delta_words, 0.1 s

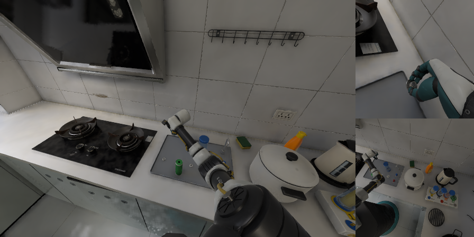R -14 589 660, 0 100 0, -36 0 93, 15, tips 14 32 125, 24 62 126, 6 61 125, -9 40 58, -21 41 53. Base. Head -45 34. Camera 1465, 1 58 81, 100 -2 0

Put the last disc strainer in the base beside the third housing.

R right 11 up 60 away 15 ccw 2 close 15t502514496i499492498m500496499r499501498l500501498 B500500500 E500500
